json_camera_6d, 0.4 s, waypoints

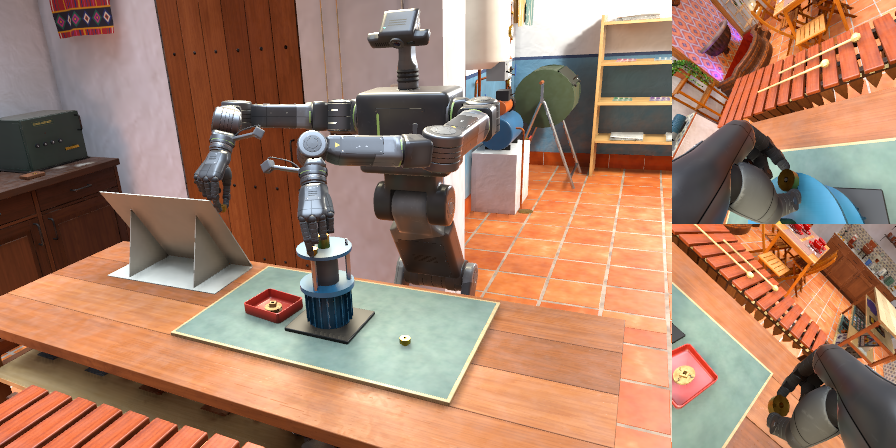R -293 -48 1415, 8 94 33, -33 34 -88, 10, tips 15 28 124, 15 61 125, 7 45 62, -10 43 56, -22 42 50. L -55 52 1219, 7 94 34, -1 -34 94, 12, tips 15 -28 124, 15 -66 125, 6 -43 72, -10 -40 65, -21 -39 58. Base. Camera 1519, -7 -94 -33
{"right": {"position": [-0.293, -0.048, 1.415], "rotation": [0.940, 0.044, -0.338, -0.332, 0.339, -0.880], "gripper": 0.010, "thumb": [0.015, 0.028, 0.124], "index": [0.015, 0.061, 0.125], "middle": [0.007, 0.045, 0.062], "ring": [-0.010, 0.043, 0.056], "little": [-0.022, 0.042, 0.050]}, "left": {"position": [-0.055, 0.052, 1.219], "rotation": [-0.998, 0.067, 0.009, -0.014, -0.337, 0.942], "gripper": 0.012, "thumb": [0.015, -0.028, 0.124], "index": [0.015, -0.066, 0.125], "middle": [0.006, -0.043, 0.072], "ring": [-0.010, -0.040, 0.065], "little": [-0.021, -0.039, 0.058]}, "base": [0.000, 0.000, 0.000]}

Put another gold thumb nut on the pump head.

{"right": {"position": [-0.293, -0.048, 1.415], "rotation": [0.940, 0.044, -0.338, -0.332, 0.339, -0.880], "gripper": 0.000, "thumb": [0.016, 0.040, 0.121], "index": [0.018, 0.050, 0.122], "middle": [0.007, 0.045, 0.062], "ring": [-0.011, 0.043, 0.055], "little": [-0.022, 0.042, 0.050]}, "left": {"position": [-0.054, 0.052, 1.219], "rotation": [-0.969, 0.150, -0.195, -0.233, -0.308, 0.922], "gripper": 0.000, "thumb": [0.016, -0.036, 0.122], "index": [0.016, -0.057, 0.124], "middle": [0.006, -0.043, 0.072], "ring": [-0.010, -0.041, 0.064], "little": [-0.021, -0.040, 0.057]}, "base": [0.000, 0.000, 0.000]}
